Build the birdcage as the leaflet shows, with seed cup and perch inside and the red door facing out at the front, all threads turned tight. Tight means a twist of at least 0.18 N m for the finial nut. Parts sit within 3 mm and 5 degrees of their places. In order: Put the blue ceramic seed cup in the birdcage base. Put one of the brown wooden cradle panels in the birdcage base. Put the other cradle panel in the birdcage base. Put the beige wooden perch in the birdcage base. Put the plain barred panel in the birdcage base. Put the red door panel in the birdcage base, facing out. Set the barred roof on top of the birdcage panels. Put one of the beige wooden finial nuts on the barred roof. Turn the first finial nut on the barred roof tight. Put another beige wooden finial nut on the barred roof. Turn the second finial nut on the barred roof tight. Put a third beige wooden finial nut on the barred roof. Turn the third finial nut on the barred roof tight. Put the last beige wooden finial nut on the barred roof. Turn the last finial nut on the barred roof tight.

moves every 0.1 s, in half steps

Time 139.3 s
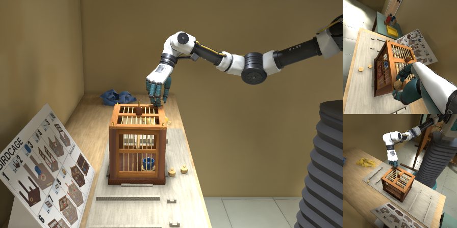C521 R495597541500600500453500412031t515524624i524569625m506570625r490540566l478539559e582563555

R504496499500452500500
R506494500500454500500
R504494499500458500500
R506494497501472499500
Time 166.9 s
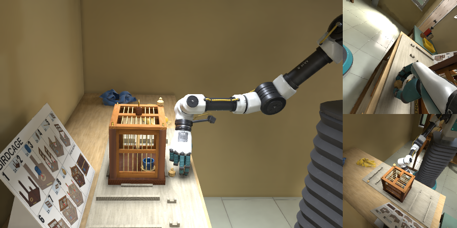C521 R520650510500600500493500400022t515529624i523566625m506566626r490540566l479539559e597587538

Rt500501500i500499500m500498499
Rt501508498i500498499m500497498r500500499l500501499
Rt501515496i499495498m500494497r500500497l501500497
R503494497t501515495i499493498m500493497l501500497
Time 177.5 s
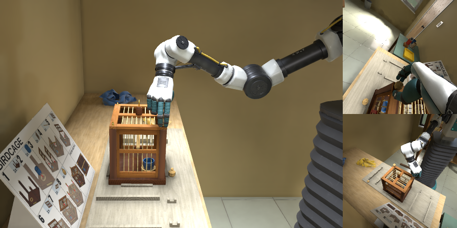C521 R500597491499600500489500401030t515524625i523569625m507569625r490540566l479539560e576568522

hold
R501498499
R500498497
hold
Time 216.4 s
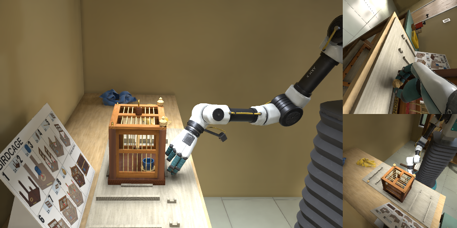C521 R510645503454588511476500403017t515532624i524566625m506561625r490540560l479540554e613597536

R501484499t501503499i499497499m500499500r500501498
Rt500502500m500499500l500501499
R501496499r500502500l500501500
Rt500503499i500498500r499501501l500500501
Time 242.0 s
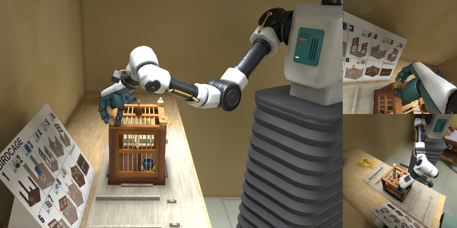C521 R460597487501600499418501557017t514531624i524563625m506562625r490542556l478542551e547576508

R503494500501598501500
R503494500501582501500t503519494i498490497
R503494500500572500500
R504494501500552500500
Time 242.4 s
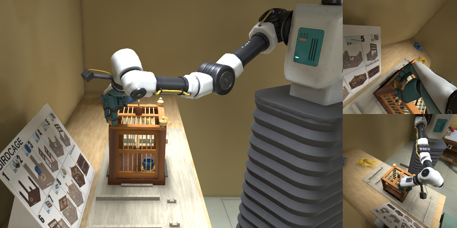C521 R459597487500600500465500594016t514531624i524562625m506562624r490542556l478542551e539560502

R504494501500526500500
hold
Rt503518494i498491497
hold
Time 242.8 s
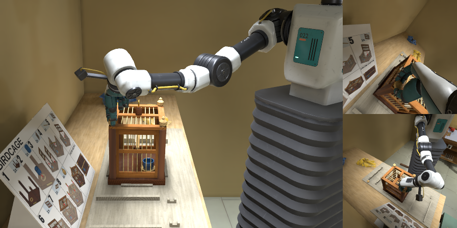C521 R460597487500600500476500597017t514531624i524562625m506562624r490542556l478542551e537555501

R503494500500496500500t502511497i499494498m500496499
R504494501500488500500t500503500i500499500m500499500
R503496500500474500500t500499500i500502500m500502500
R503496500500448500500t500497500i500504500m500504500
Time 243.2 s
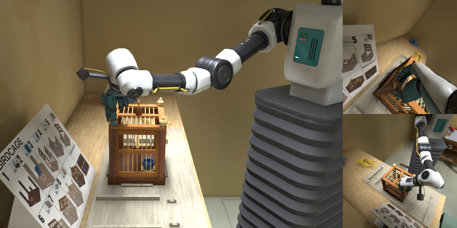C521 R460597487501600500468500595019t515529625i524563625m506563625r490542556l478542551e538559501

R503496500500426500500t499496500i500505500m500505500
R506498500500410500500
R504498499499400501500
R503498500500390500500i500501500r500499502l500499502
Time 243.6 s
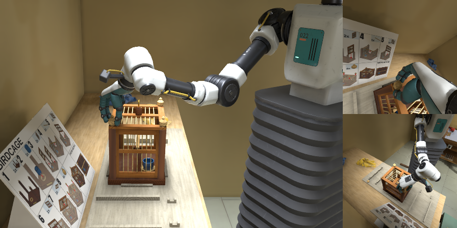C521 R460597487501600499420501561028t514525625i524568626m506568625r490542556l478542551e546575507

R503496500501388501500t501499500m500501500r500499504l501498503
R503496500501386501500m501501500r501497505l501498505
R503496500499386501500r500499506l500499503
R503496500499386501500
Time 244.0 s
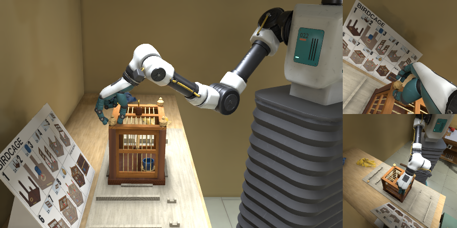C521 R459597487500600501401500486029t515524625i524569625m506569625r490540562l479539556e548584520

R503496500500386500500m500501500r500501503l500500502
R504498499499386499500r500500502
R504496499499386499500r500500502
R504496499499386499500l501500502
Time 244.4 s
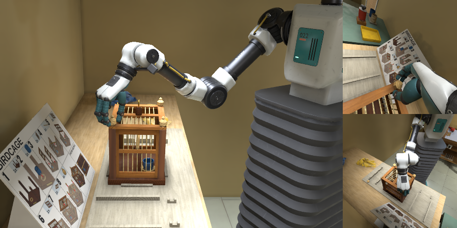C521 R460597487499600501440501420030t515524625i524569625m506569625r490540565l478539558e539582534

R501494499499386499500
R503494500497394497500
R503494500497408497500
R503496500499420499500
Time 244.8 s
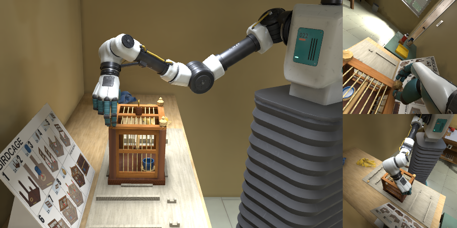C521 R459597487500600500510500400030t515524625i524569625m506569625r490540566l479539559e527568534

R504496499500440500500
R507494499500468500500
hold
hold
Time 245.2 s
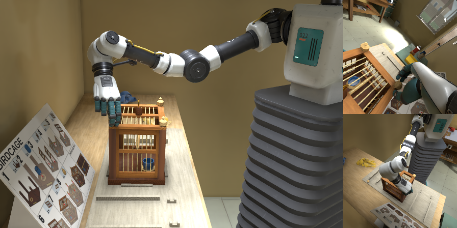C521 R460597487500600500536500407030t515524625i524569625m506569625r490540566l479539559e523558529

hold
Rt500506500i500494500m500496500
R501496499500502500500
R501496499500506500500t500506500i500494500m500495500
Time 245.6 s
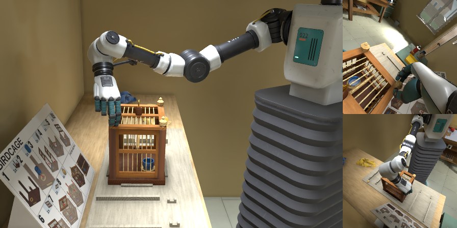C521 R459597487500600500536500407022t515528625i524564626m506567625r490540566l479539559e523558529

R503496500500512500500t500501500m500495500
R504496501500526500500t501510497i499495498m500497499r500500499l500500499
R504496501501544501500t501517494i498492497m500495497r500500497l500500497
R503498500501568501500t502517494i498492497m500495497
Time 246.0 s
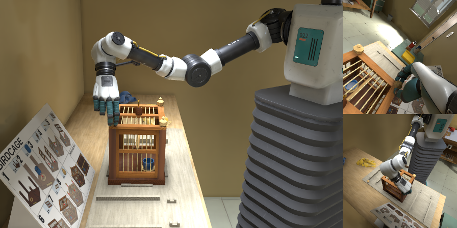C521 R459597487500600500519500402018t515531624i524563625m506564625r490540565l479539558e526565532

R504496499500590500500t502516495i498490497m500493497r500500497l501500497
R503496497500602500500t502518494i498488496m499492497r500500497l501501498
R503496497500608500500t503522492i497486495m499490496l501501498
R503496497499610501500t504525491i497486495m499489496r500500497l500500498
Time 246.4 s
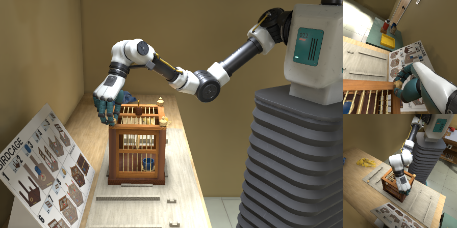C521 R460597487501600500453501412016t515531624i525562625m506563624r490540561l479540555e536580536

R501496499500608503500l500500498
R501496499501610501500m500492497r500501497l500500498
R501496499503608500500t503523492i498487496l500501498
R501496499503608500500t502521493i498488497m501494498r500501498
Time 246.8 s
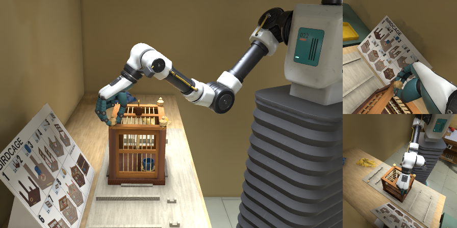C521 R460597487500600500405500468016t515531624i525562625m505562624r490541558l479540552e547585524

R501496499503610500500t502518494i498490497m501495498r500501498l500501499
R501496499503610500500t503516495i497491497m500496498l500501499
R501496499503608500500t503513496i497493498m500497499r499501499
R500496500503610500500t503512497i498494498m500498499r499501499
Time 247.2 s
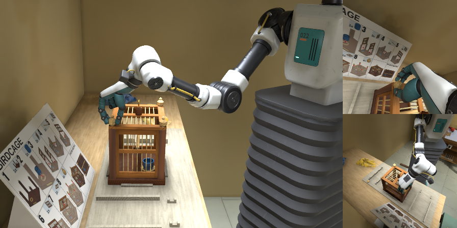C521 R460597487500600500409500542017t514531624i524562625m506563624r490542556l478542551e548579510

R501496501501608499500t503511497
R501496501501596499500
R503496500501582499500r500501500
R503496500501570499500t504514496i499493498m500497499
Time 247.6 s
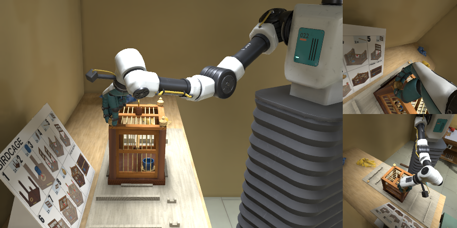C521 R459597487500600500455500589017t514530624i524562625m506563624r490543556l478542551e540563502

R504494501501550499500t504515496m500496499
Rt504517495i498492497m500495498
hold
Rt504515495
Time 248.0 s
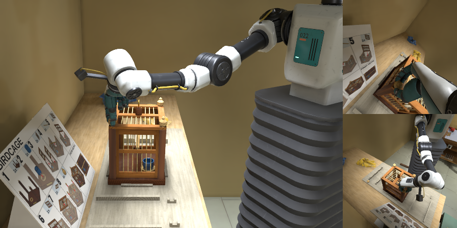C521 R459597487500600500476500597017t514531624i524562625m506563624r490543556l478542551e536554500

Rt504514496
R504494501500498500500t503509498i499495499m500498499
R504494501500490500500t500502500i500499500m500499500
R504496501500474500500t499499500i500501500m500502500
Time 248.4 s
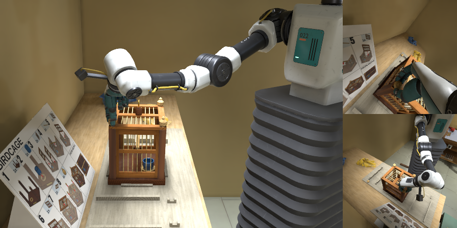C521 R459597487500600500473500596018t515530625i524563626m506563624r490543556l478542551e537556501

R503496500500448500500t499497500i500503500m500504500
R503496500500428500500t499496500i500505500m500505500
R506498500500414500500t500497499m500503500
R506498500500400500500m500501500
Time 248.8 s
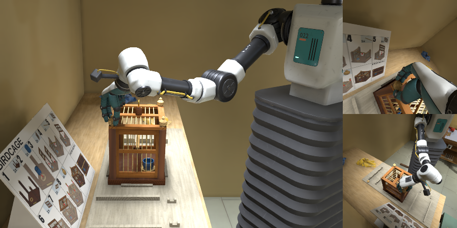C521 R459597487500600500434500575027t514525625i524567625m506568625r490543556l478542551e544571505

R504498501500390500500i500502500r500499502l500499501
R503496500500386500500m500501501r500500504l501497503
R503496500500384500500r500499504l500499504
R501496499499384501500r500497504l500499503
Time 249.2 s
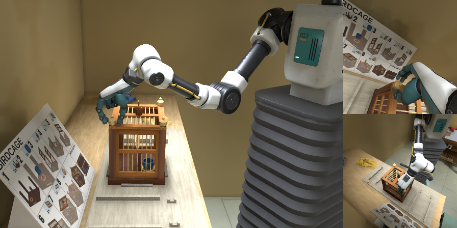C521 R460597487501600500400501507029t514525624i524569625m506569625r490542560l478540553e549583516

R503498500499384501500t501499501m501500500r500498504l501499505
R503498500500382500500r500499505
R504496499500382500500l501500504
R503496497499384499500
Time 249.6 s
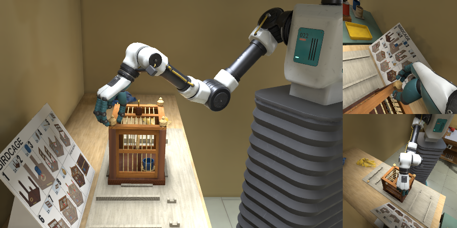C521 R459597487500600501427501432030t515524625i524569626m507569625r490540565l479539559e542584531

R503496500497386497500r500500501
R503496500499384496500
R503494500499392499500
R504494499499412499500
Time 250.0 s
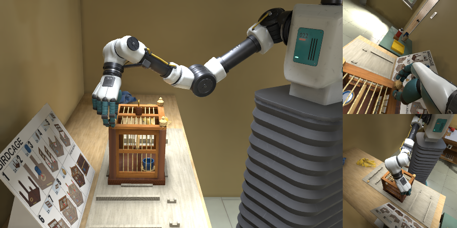C521 R459597487500600501497501400030t515524625i524569626m507569625r490540566l479539560e529571534

R503494500499428499500
R504494499499436499500
R506494500500456500500
hold
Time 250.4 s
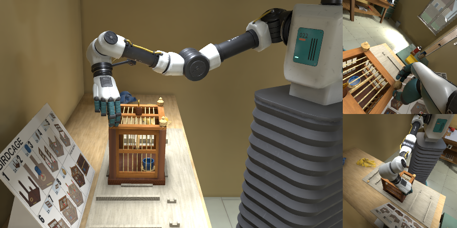C521 R459597487500600500540500408030t515524625i524569626m507569625r490540566l479539560e522556528

hold
hold
Rt500506500i500494500m500495500
R503496500500502500500
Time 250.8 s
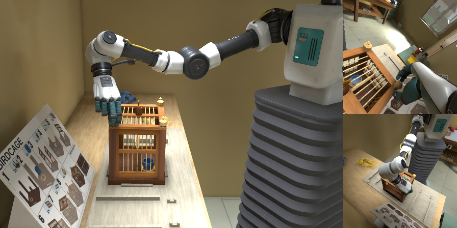C521 R459597487500600500541500409028t515525625i524568626m507568625r490540566l479539560e522556528

R504496499500506500500t500506500i499494500m500495500
R504496499500512500500t500504499i499498499m500498499
R504496501500526500500t501515495i499493497m499494497r500500498l500500498
R504496501500542500500t502523491i498490496m499490495r500500497
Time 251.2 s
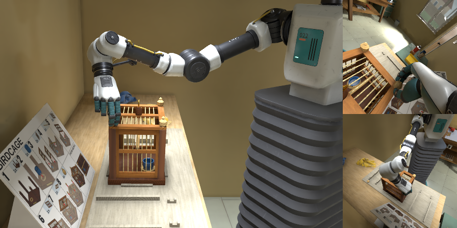C521 R459597487501600500533500405019t515530624i524563625m506564625r490540566l479539559e523559529

R503496500500566500500t503523492i498490497r500500497l501500497
R504496499500584500500t504524491i498487496m500489496r500500497
R504496499500598503500t504525490r500500497l501501497
R503496497501606501500t504526489i497485495m500488495r500500497
